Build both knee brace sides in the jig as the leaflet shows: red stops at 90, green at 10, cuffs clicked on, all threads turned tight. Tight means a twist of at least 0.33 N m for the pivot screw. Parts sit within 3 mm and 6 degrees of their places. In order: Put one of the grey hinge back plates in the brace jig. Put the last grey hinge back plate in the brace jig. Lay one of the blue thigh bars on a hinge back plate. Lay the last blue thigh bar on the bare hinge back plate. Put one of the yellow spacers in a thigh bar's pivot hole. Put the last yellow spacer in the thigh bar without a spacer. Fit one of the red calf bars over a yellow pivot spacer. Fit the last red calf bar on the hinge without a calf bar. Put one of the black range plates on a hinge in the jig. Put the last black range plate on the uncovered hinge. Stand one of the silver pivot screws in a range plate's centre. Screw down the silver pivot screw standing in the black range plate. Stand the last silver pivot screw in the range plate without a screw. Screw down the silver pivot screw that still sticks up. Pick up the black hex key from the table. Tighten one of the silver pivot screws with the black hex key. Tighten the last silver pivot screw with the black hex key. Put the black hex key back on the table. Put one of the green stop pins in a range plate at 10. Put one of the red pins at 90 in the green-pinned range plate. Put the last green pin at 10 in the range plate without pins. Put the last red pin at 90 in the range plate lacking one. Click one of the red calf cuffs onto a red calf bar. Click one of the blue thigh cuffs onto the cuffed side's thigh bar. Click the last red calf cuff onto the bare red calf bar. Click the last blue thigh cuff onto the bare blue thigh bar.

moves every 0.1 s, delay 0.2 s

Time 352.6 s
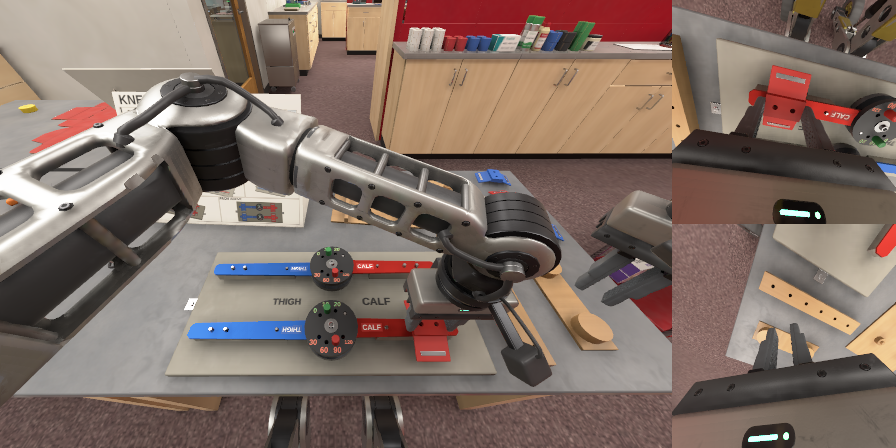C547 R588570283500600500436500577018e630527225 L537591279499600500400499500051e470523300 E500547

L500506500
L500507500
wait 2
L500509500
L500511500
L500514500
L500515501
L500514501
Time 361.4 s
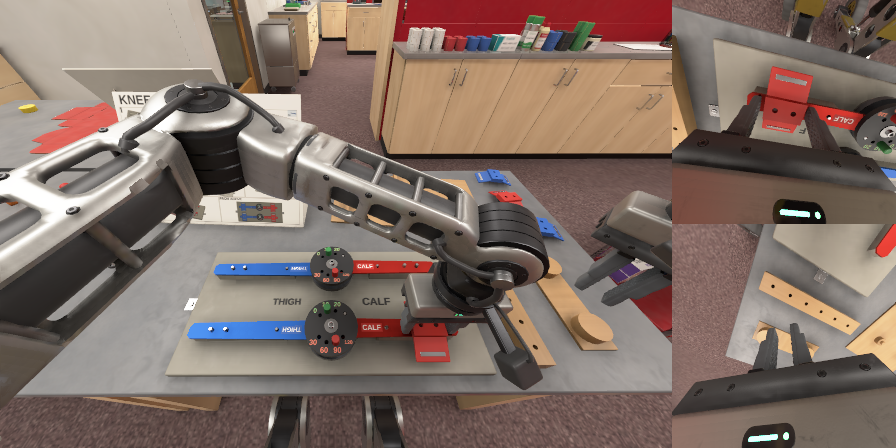C547 R588570282500600500436500577018e630527225 L537593279500600500400500501062e470524300 E500547

R505502508500504500540 L500499500
R511505517500508501540 L500491500
R519509528501512503514 L500478500
R525513537501516504500 L490473503
R530515544500519504500 L472476507
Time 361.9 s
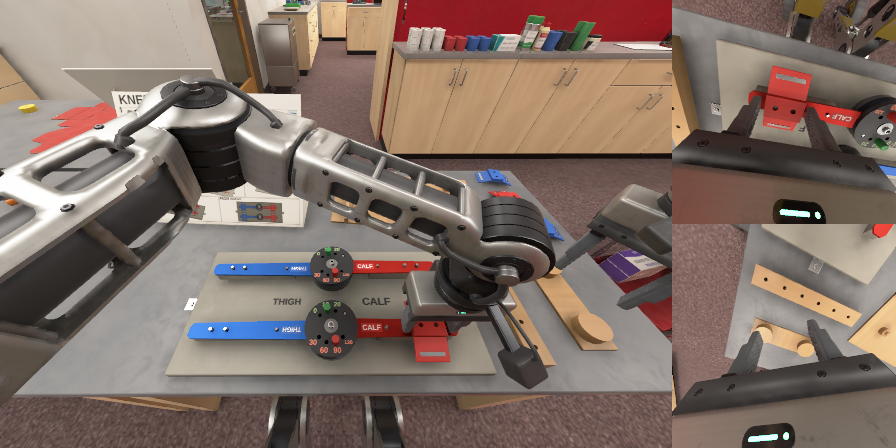C547 R593572290498600500445499584068e630527228 L537589279500600500400500501062e469522300 E500547

R532515548500521504500 L454484511
R533515549500522504500 L442493513
R533512550500522504500 L436498512e435494503
R533509550499522504500 L434499511e431496497
R533505549499522504500 L435498509e431497490
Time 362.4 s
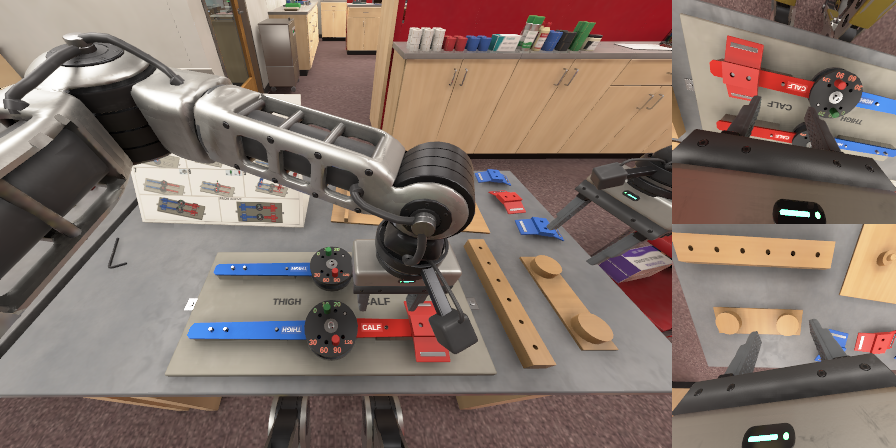C547 R610580315490599502481497598068e629529244 L512581284501600501400501501062e443517304 E500547

R532503548499521504500e485500543 L436496507e433497482
R528505542499519503500 L436494505
R522512532500514502500 L434493504
R514517521500509501500 L433492502
R507516511500505500500 L434492500
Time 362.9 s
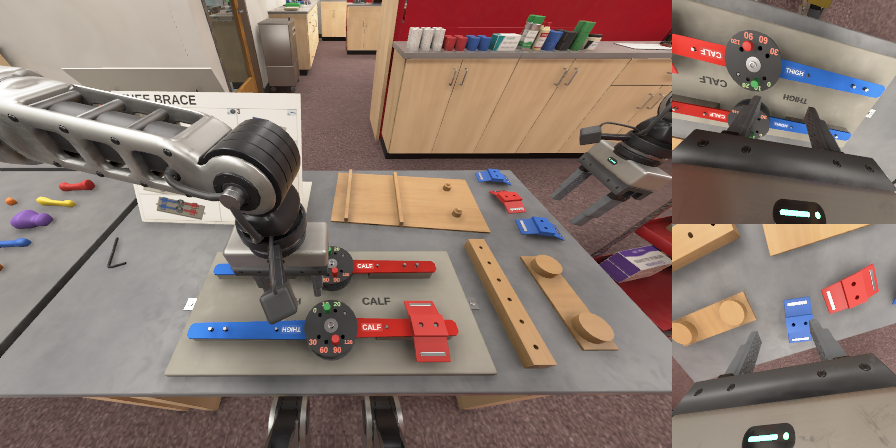C547 R626583338483599503517500599068e621530265 L477578288501600501400501501062e405516292 E500547

R502511504 L434492499e443506438
L433492497e451508430
L433492495
L433493493
L437493492
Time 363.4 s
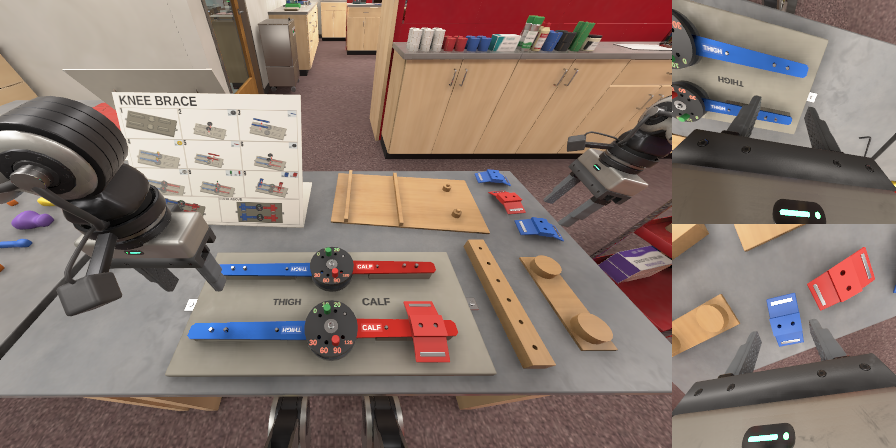C547 R628589341483599504521500598068e619532269 L441574287501600501400501501062e375521257 E500547

L443493491
L454495492
L469497495
L483498497
L493499499
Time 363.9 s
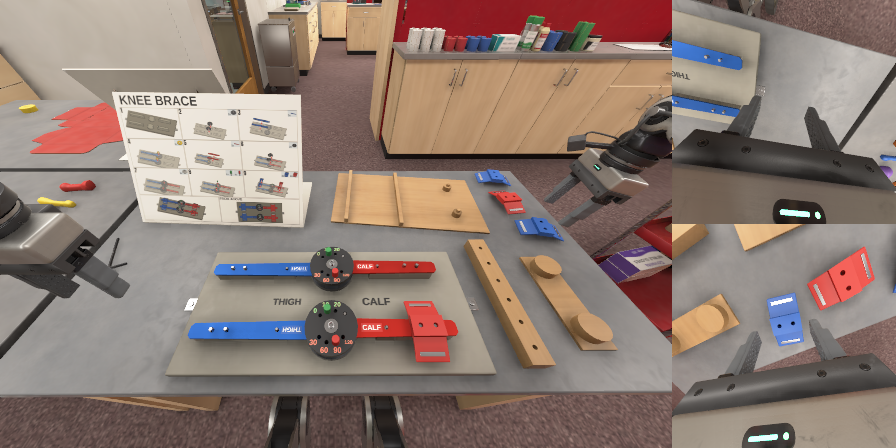C547 R628589341483599504521500598068e619532269 L415571283501600501400501501062e370529227 E500547

hold
hold
hold
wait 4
R500503501
R500507501
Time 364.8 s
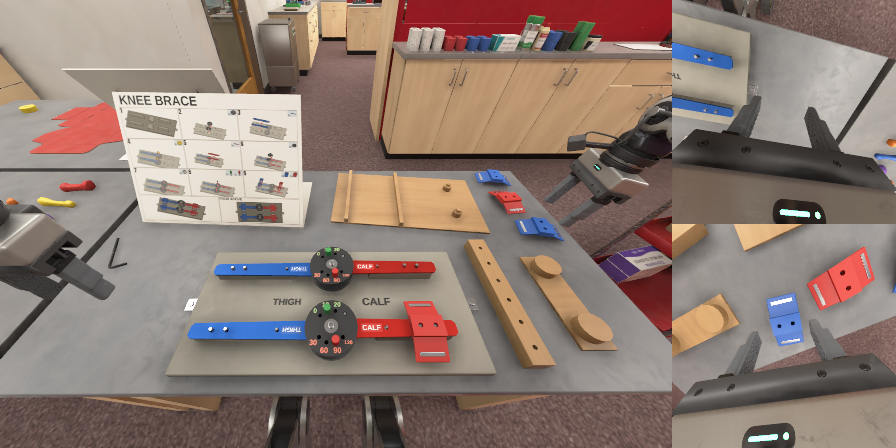C547 R628589341483599504521500598068e619532269 L413571283500600500400500501062e370529226 E500547

R500514501
R500520500
R500522500
R500520501
R500515501500500501500
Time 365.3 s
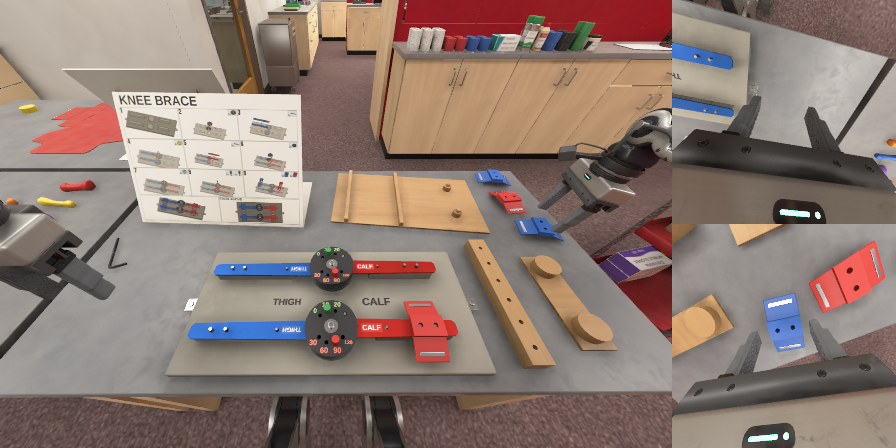C547 R628597341483599504521500598068e619535270 L413571283500600500400500501062e370529226 E500547

R500510500
hold
R500501500
R500500500500500500460
R500500500500500500460
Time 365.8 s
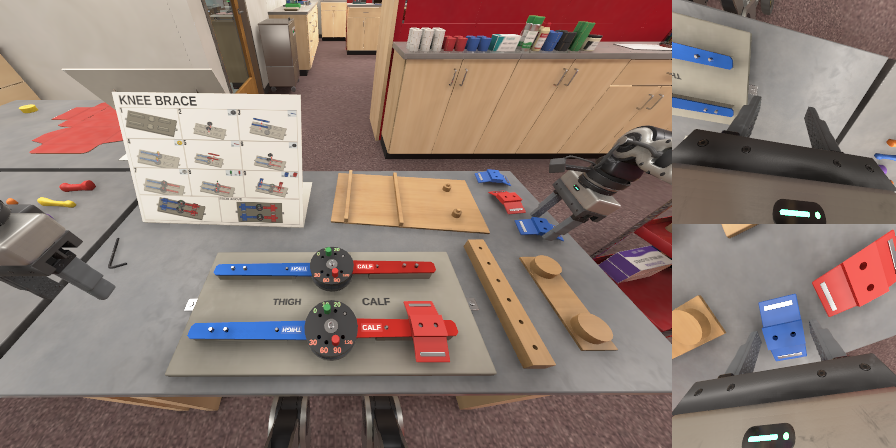C547 R628601341482598504521500598068e618537271 L413571283500600500400500501062e370529226 E500547

R500500500500500500460
R500500500500500499490
R500500500500500500490
R500500500500500500490
R500500500
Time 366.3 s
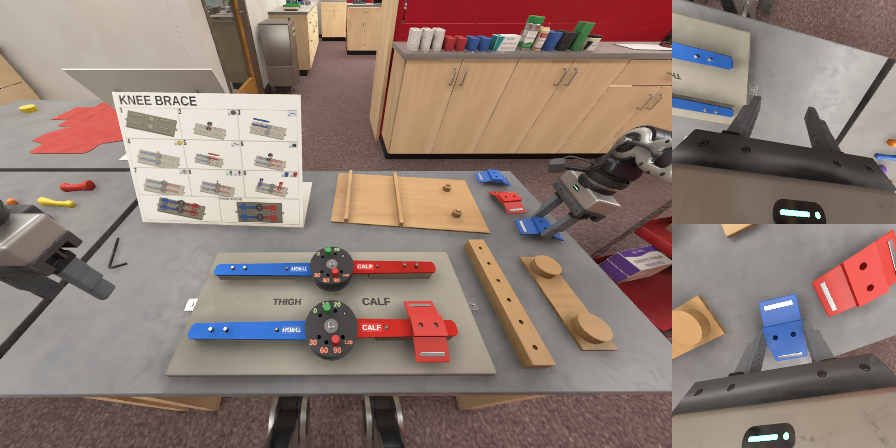C547 R628601341483598504521500598051e618537271 L413571283500600500400500501062e370529226 E500547

hold
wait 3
R500498500 L496500498500495500500
R500494500 L491500495500488500500
R500483500 L484500489500477500500e503509480
R500471500 L477500484500467500500e505514472
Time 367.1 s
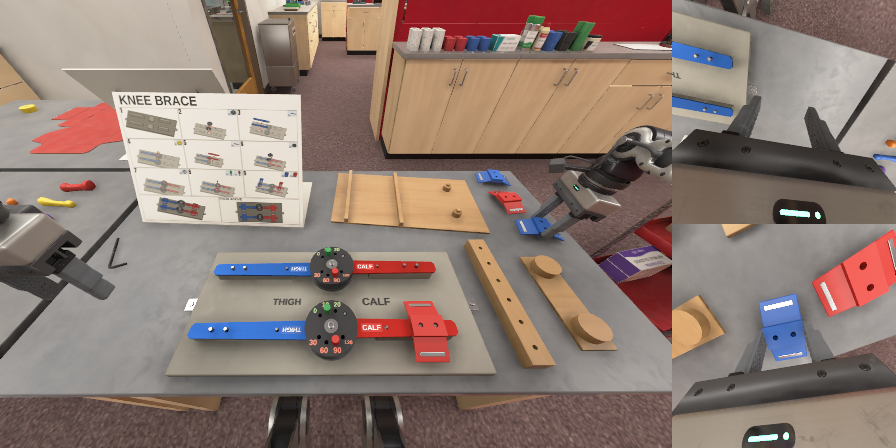C547 R628601341483598504521500598051e618536270 L412571282500600500400500495062e370530224 E500547

R499455499 L471500481500458500500
R496446498500499500500 L468501479499453500500e509503461
R484454494500495500500 L470501479499456500500e511489463
R469469489500491499500 L474500482500462500500e511487467
R455485484500487498500 L481499488500473501500e508490480
